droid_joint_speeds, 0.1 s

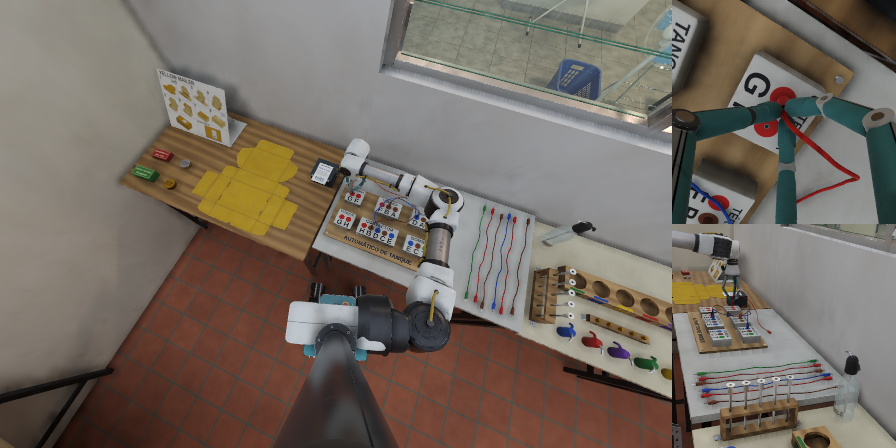R joints 81 22 -93 87 80 -83 84, 624 -37 92, 1 0 -100, 95 -31 1, 4, tips 0 -8 200, 9 2 200, -4 5 200. Torso joints 412. Base. Camera 42 -1 1109, 36 3 -93, 8 -100 0

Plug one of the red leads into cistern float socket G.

[-0.05, 0.01, -0.02, 0.01, -0.04, 0.04, 0.01, 1.00, 0.000, 0.011, -0.001, 0.010, 0.005, 0.002, -0.009, -0.019, -0.001, 0.000, 0.000, 0.000, 0.00]
